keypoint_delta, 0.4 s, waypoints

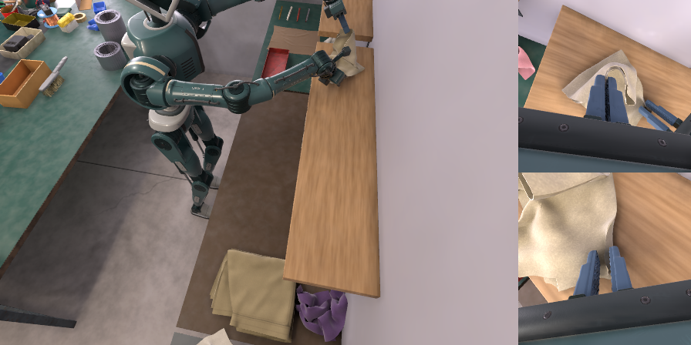R 306 762 907, 48 73 48, 68 3 -73, 14. L 339 646 1058, 55 82 -19, -7 -18 -98, 2. Base. Camera 1929, 0 85 53, 100 0 0

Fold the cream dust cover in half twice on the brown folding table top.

R499504501503500496496500504 L501500500499500495500502504 B500500500
